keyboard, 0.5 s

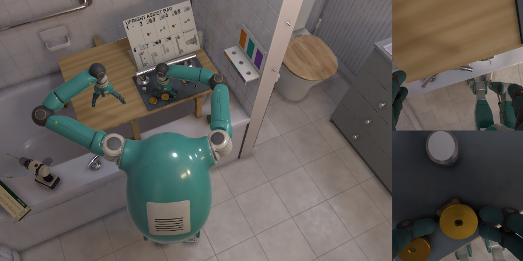R -149 1513 1153, 0 100 1, 99 1 -15, 50, tips 0 -35 131, 12 33 132, -12 32 132. L -415 1356 998, 0 100 0, 100 0 7, 126, tips 0 75 145, 12 -74 147, -12 -74 147. Base. Camera 2329, 2 85 53, 100 -2 0

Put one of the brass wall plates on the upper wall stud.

R> f1 x10 thumb 0 6 -2 index 0 -5 -1 middle 0 -4 -1
